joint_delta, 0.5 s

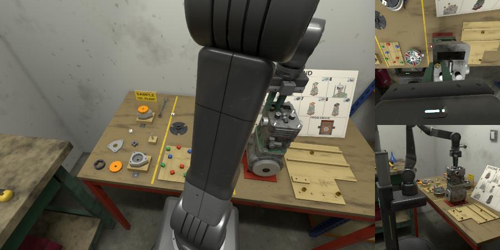R joints 20 14 89 0 77 156, 406 -197 1131, 0 0 -100, 8 -100 0, 18. Torso joints 474. Base. Head 9 46. Camera -89 11 1517, 69 11 -72, 15 -99 0

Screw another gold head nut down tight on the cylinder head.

R521478489504527448500 E499499
